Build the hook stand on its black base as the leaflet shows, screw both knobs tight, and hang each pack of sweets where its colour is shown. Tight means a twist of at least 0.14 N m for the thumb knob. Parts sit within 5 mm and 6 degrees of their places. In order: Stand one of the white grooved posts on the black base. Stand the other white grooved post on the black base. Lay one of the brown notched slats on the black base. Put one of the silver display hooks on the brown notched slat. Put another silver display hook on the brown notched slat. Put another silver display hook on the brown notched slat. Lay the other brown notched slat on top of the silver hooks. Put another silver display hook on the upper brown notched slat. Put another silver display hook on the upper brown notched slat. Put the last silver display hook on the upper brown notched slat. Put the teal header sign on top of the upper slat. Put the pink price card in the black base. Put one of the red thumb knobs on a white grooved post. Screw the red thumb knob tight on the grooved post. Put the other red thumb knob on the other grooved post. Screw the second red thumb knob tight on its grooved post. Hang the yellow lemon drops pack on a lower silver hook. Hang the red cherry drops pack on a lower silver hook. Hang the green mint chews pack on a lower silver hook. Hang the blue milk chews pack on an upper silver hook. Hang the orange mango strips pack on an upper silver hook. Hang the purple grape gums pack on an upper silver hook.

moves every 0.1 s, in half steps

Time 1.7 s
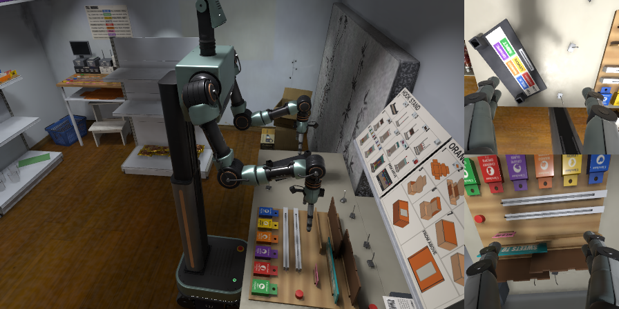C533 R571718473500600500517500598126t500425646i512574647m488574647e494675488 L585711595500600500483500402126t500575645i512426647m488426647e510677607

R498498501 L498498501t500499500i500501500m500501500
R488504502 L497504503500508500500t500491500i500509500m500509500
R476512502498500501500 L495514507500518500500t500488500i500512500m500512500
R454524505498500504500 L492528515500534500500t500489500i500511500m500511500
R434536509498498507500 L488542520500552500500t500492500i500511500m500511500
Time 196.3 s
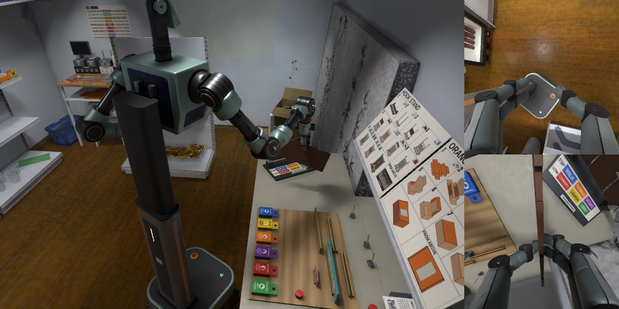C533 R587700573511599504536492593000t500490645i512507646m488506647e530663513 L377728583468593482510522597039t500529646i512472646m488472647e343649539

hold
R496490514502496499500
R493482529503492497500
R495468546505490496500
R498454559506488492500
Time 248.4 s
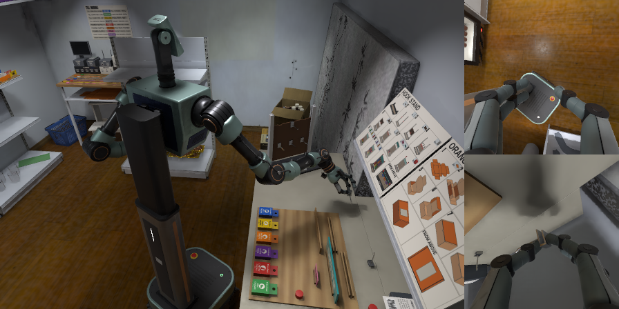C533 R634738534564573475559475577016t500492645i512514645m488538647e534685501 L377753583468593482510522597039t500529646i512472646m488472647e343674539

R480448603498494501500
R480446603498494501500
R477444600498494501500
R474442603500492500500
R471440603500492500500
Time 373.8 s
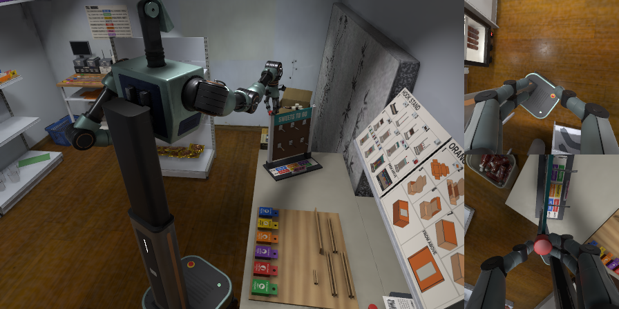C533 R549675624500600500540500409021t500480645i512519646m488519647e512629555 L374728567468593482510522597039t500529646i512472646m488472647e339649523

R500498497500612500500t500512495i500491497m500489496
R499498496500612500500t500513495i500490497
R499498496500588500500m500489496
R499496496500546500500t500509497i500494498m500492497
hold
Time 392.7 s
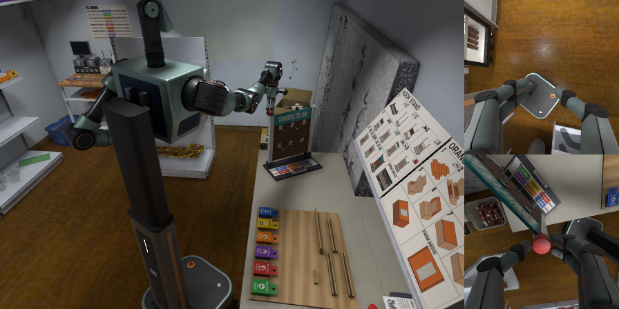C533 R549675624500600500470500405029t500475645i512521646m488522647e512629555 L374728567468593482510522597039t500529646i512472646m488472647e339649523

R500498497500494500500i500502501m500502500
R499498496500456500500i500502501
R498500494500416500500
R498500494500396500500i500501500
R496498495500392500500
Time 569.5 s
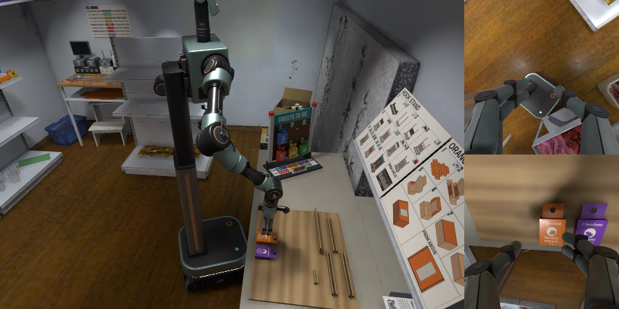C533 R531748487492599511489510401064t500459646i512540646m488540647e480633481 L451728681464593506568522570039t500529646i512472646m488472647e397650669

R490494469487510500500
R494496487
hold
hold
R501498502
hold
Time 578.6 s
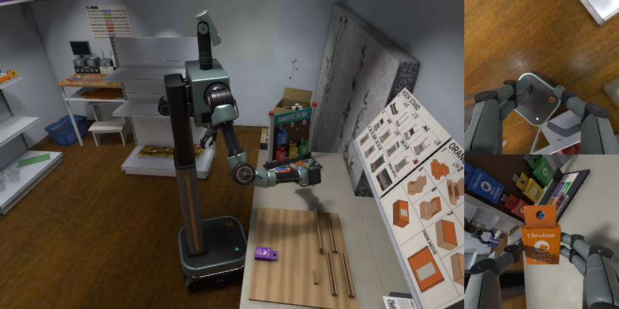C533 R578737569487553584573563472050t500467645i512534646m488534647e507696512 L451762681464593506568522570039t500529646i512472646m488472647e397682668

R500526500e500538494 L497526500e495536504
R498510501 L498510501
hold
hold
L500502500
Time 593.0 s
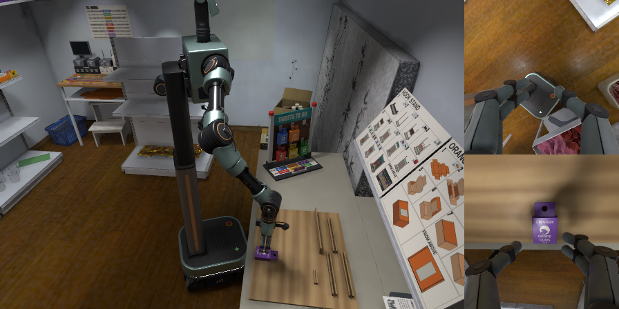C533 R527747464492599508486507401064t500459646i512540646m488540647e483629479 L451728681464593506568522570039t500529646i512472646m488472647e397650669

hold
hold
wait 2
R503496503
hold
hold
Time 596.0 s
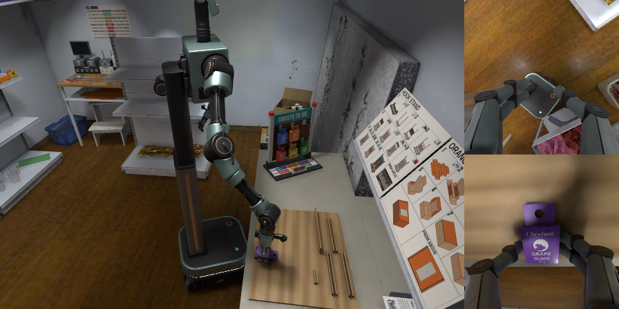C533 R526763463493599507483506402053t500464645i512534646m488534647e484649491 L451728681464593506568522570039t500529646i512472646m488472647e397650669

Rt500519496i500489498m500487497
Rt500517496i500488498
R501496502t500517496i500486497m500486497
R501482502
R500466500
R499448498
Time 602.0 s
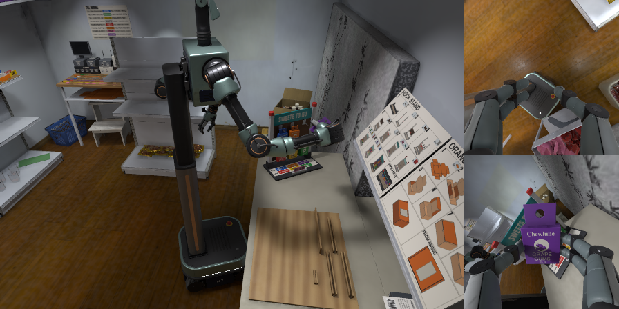C533 R601677573500541591572563472050t500466645i512534646m488534646e522662513 L451733681464593506568522570039t500529646i512472646m488472647e397655669

R497544500e501544502 L498546501e502544499
R498550501e501544504 L498552501e503546497
R497550503e500546503 L498550501e503546497
R497544503e500544503 L500544500e500544497
R497542500e500544500 L500544500e500544497
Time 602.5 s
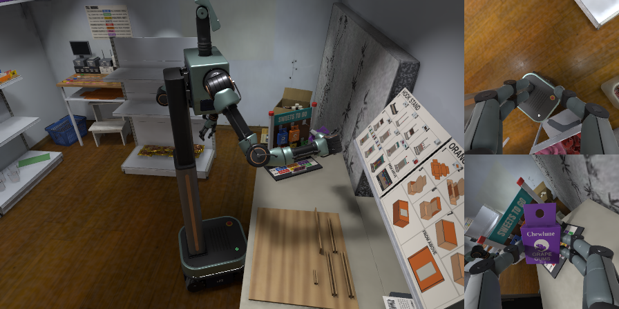C533 R601690573500541591572563472050t500466645i512534646m488534646e522674513 L451746681464593506568522570039t500529646i512472646m488472647e397667668

R497540500e500542500 L497542500e500542500
R497540500e501542502 L497542500e500540500
R498538501e501540502 L497540500e500540500
R498536501e503540500 L498538501e498540501
R498536501e500540500 L498538501e500540500
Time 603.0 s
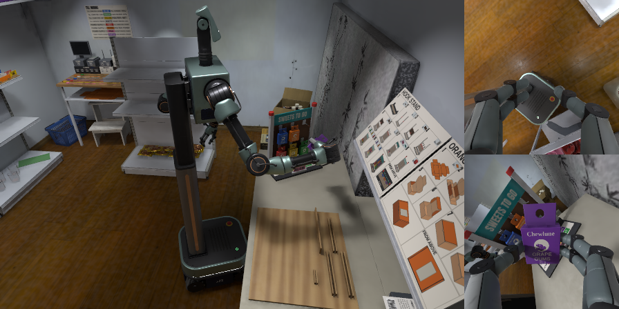C533 R601701573500541591572563472050t500466645i512534646m488534646e522685513 L451757681464593506568522570039t500529646i512472646m488472647e397678668

R497540500e500542500 L498540501e500542500
R497538500e500542500 L498540501e500542500
R497540500e500542500 L498542501e500542500
R498538501e501540502 L497540500e500540500
R498538501e501542502 L497540500e500540500
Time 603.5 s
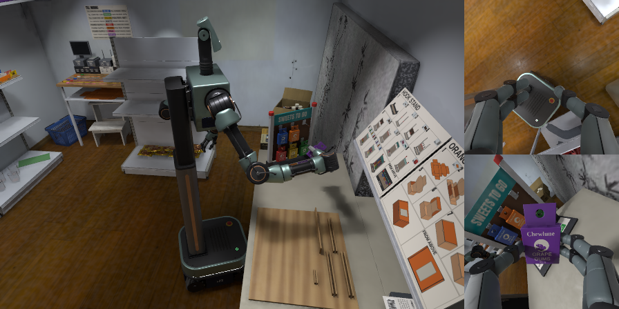C533 R601712573500541591572563472050t500466645i512534646m488534646e522696513 L451768681464593506568522570039t500529646i512472646m488472647e397689668

R498536501e502542499 L498538501e498540501
R497538500e500542500 L498540501e500542500
R497542500e500544500 L498544501e502544499
R497540500e500542500 L500542500e500544500
R498540501e500542500 L500540500e500542500
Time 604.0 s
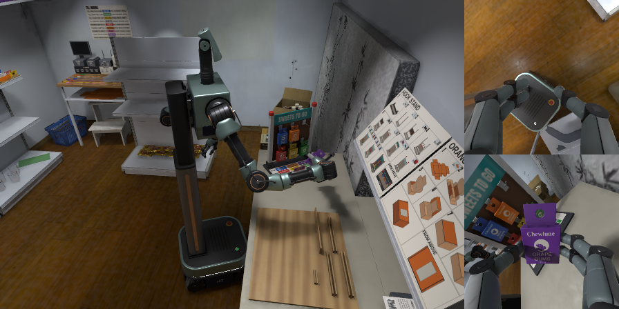C533 R601723573500541591572563472050t500466645i512534646m488534646e522707513 L451779681464593506568522570039t500529646i512472646m488472647e397700668

R498538501e501542502 L497540500e500540500
R498540501e501542502 L497542500e500542500
R497538500e500542500 L498540501e500542500
R497540500e500542500 L498540501e500542500
R498538501e500540500 L498540501e500540500
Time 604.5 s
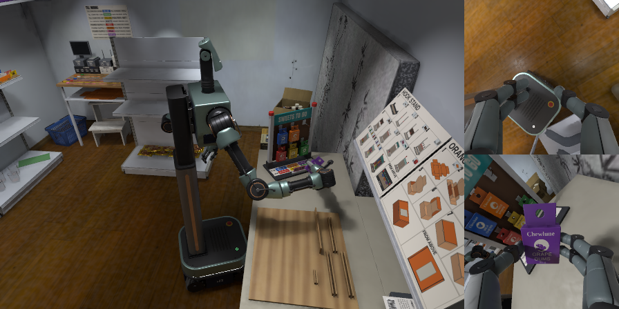C533 R601734573500541591572563472050t500466645i512534646m488534646e522718513 L451790681464593506568522570039t500529646i512472646m488472647e397711668

R498538501e501540502 L497540500e500540500
R498540501e501542502 L500542500e500542500
R497536500e502540499 L500538500e500540500
R497530500e500538497 L498532501e497538503
R497522500e502534496 L497524500e495532504
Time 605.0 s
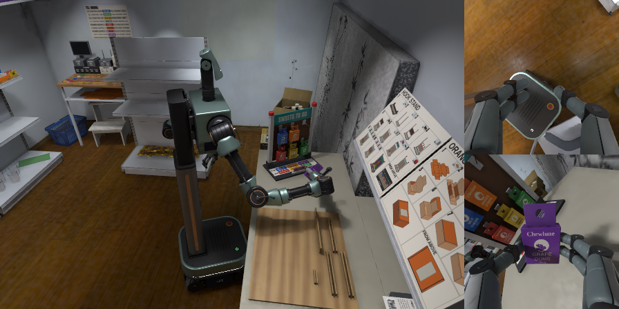C533 R601745573500541591572563472050t500466645i512534646m488534646e522729513 L451801681464593506568522570039t500529646i512472646m488472647e397722668

R498512501e502520499 L497514500e497520503
L498506501
hold
hold
hold
hold
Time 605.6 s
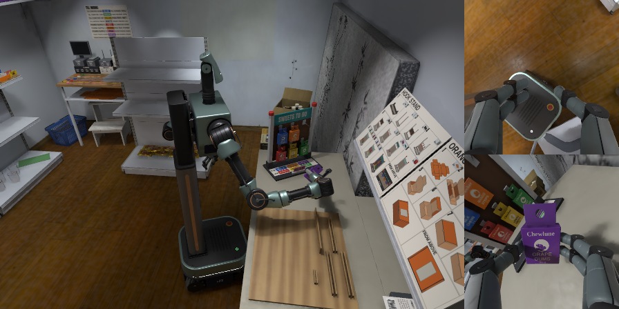C533 R601746573500541591572563472050t500466645i512534646m488534646e522732513 L451803681464593506568522570039t500529646i512472646m488472647e397724669

R508496509503496495500
R518490521508490488500
R529482538513484478500
R537474553518480472500
R535464570521476469500
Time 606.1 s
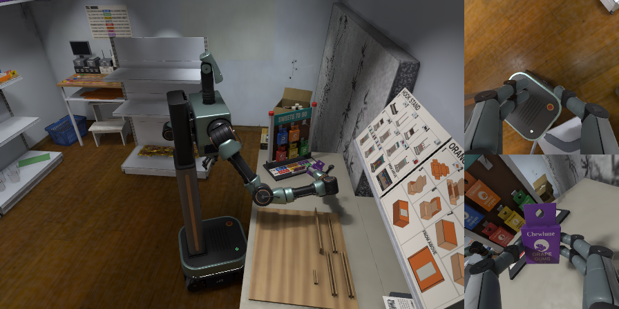C533 R607743580495532595583554486050t500466645i512534646m488534646e531732523 L451803681464593506568522570039t500529646i512472646m488472647e397724669

R530458582523472465500
R521452587524470464500
R512448589524470467500
R504444591524470467500
R497442586523470468500
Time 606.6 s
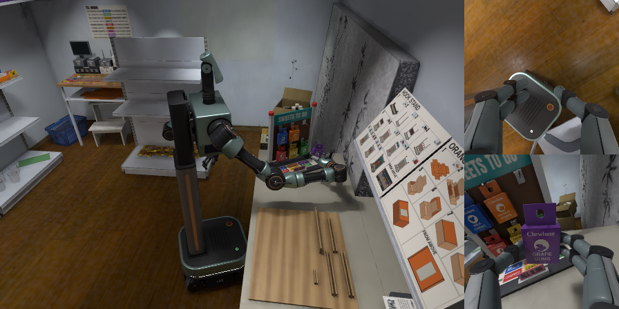C533 R612730603476515596595526519050t500466645i512534646m488534646e546724544 L451803681464593506568522570039t500529646i512472646m488472647e397724669

R490444581521472472500
R487450571519476476500
R487460553514482483500
R488470536510486487500
R490482519506492492500
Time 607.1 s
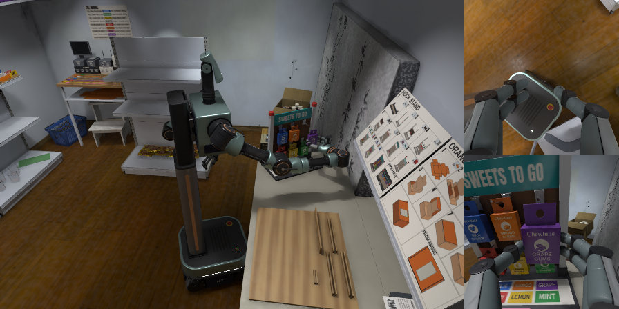C533 R609719620459507591591502541050t500466645i512534646m488534646e554714557 L451803681464593506568522570039t500529646i512472646m488472647e397724669

R494492508
hold
hold
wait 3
R497496497
hold
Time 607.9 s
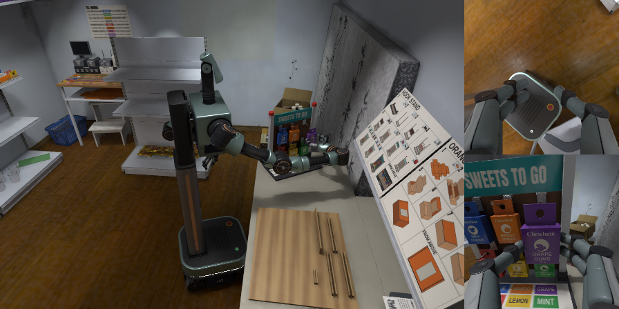C533 R609718621458506591591501542050t500466645i512534646m488534646e554713558 L451803681464593506568522570039t500529646i512472646m488472647e397724669

hold
hold
R495488507499500498500
R490480513499502498500
R487478519499502498500
R489486517499502498500
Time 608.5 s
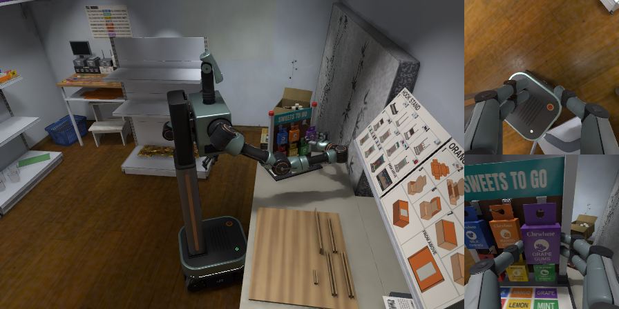C533 R607715623459507591591500541050t500466645i512534646m488534646e553716559 L451803681464593506568522570039t500529646i512472646m488472647e397724669

R491492518
R492496515
R490498516
R490502519
R488500523
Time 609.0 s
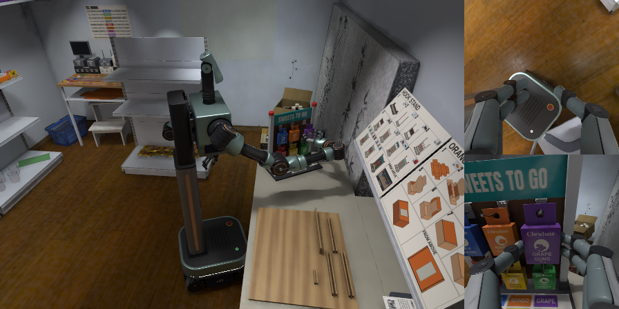C533 R606714628459508591591500541050t500466645i512534646m488534646e551718561 L451803681464593506568522570039t500529646i512472646m488472647e397724669

R488498526
R488500523
R490504516
R494502508
R497500503
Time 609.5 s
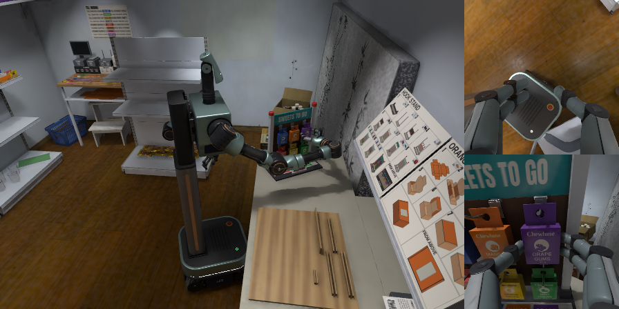C533 R603715633459508591591500541050t500466645i512534646m488534646e550719564 L451803681464593506568522570039t500529646i512472646m488472647e397724669

hold
hold
Rt500512498i500489498m500490499
Rt500504500i500496500m500497500
Rt500499500i500501500m500501500
Rt500498500i500502500m500502500
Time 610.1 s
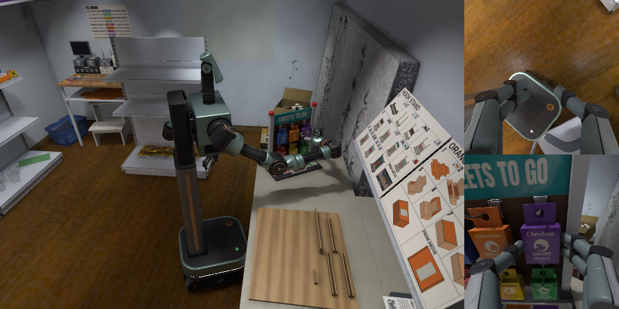C533 R603715633459508591591500541053t500465646i512534647m488534647e550719564 L451803681464593506568522570039t500529646i512472646m488472647e397724669

Rt500497500i500503500m500503500
Ri500503500m500503500
hold
Rt500499500i500501500m500501500
Rt500499500
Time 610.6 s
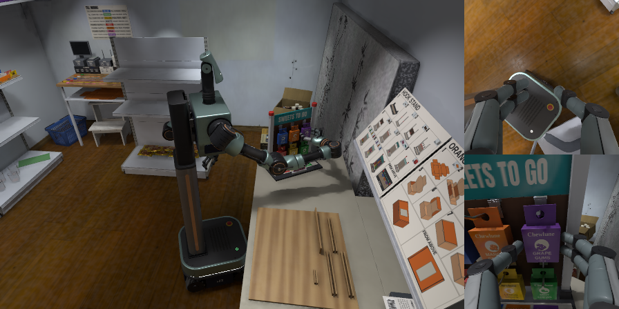C533 R603715633459508591591500541059t500462646i512538646m488538647e550719564 L451803681464593506568522570039t500529646i512472646m488472647e397724669

hold
Rt500499500
R497496500
R497496497
R504496486
R511496473
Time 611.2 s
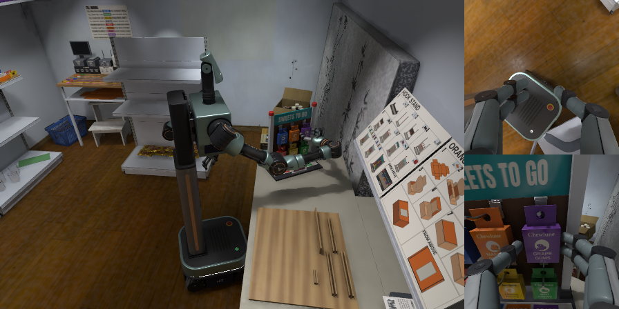C533 R604715632459508591591500541060t500461646i512538646m488538647e550719564 L451803681464593506568522570039t500529646i512472646m488472647e397724669

R518494456
R523494447
R525492440
R523492441
R520494449
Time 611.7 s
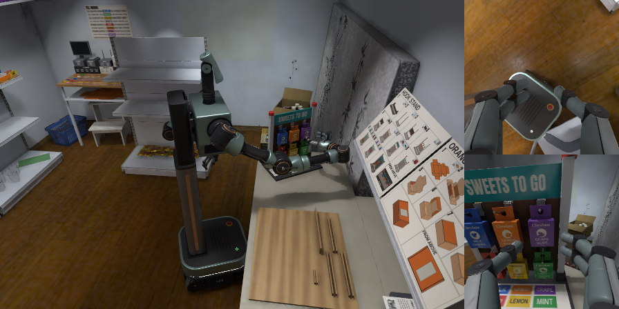C533 R610714619460508591591500541060t500461646i512538646m488538647e555713557 L451803681464593506568522570039t500529646i512472646m488472647e397724669

R516494460
R509496477
R502496487
hold
hold
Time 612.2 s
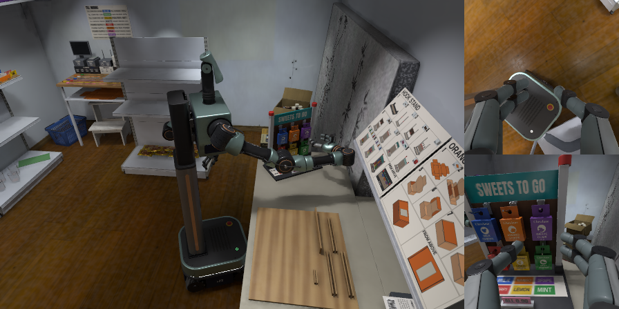C533 R613713613459508591591500541060t500461646i512538646m488538647e557709554 L451803681464593506568522570039t500529646i512472646m488472647e397724669

hold
R490498488t500496500i500504500m500504500
R479498476t500487500i500513500m500513500
R469500458
R462498446
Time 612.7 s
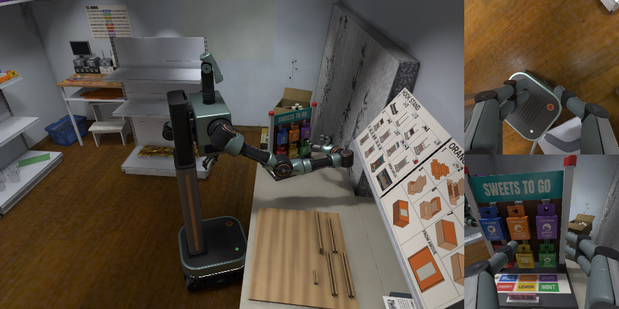C533 R609713608460508591591500540079t500451646i512547647m488547647e554715550 L451803681464593506568522570039t500529646i512472646m488472647e397724669

R454498437
R451498436
R450498435
R450498435
R451498436
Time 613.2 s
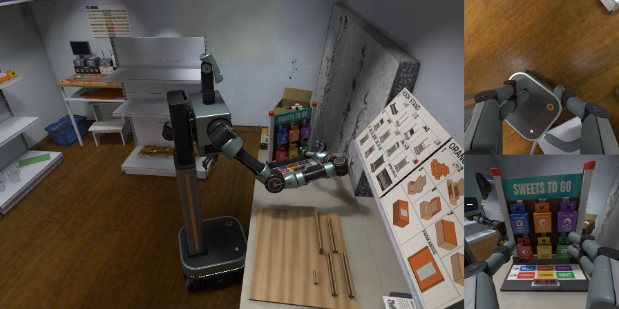C533 R597713591460508591592500540085t500448646i512550647m488550647e543725535 L451803681464593506568522570039t500529646i512472646m488472647e397724669

R457498442
R468498456
R478498471
R488498486
R495500497500498500500
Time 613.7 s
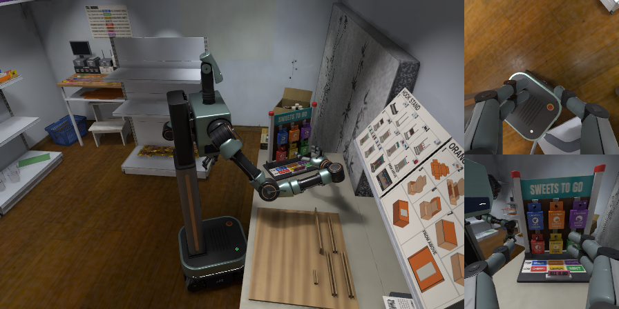C533 R590713581460508591591500540085t500448646i512550647m488550647e536727524 L451803681464593506568522570039t500529646i512472646m488472647e397724669

hold
hold
hold
hold
hold
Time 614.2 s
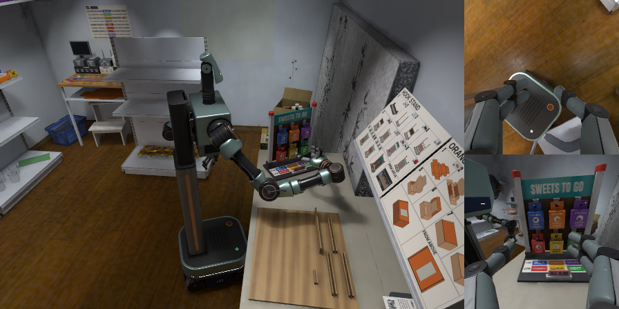C533 R590713581459508591591500541085t500448646i512550647m488550647e537727524 L451803681464593506568522570039t500529646i512472646m488472647e397724669

hold
hold
hold
hold
hold
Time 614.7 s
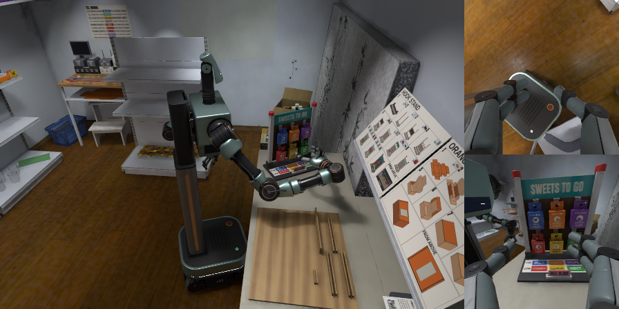C533 R590713581459508591591500541085t500448646i512550647m488550647e537727524 L451803681464593506568522570039t500529646i512472646m488472647e397724669

done
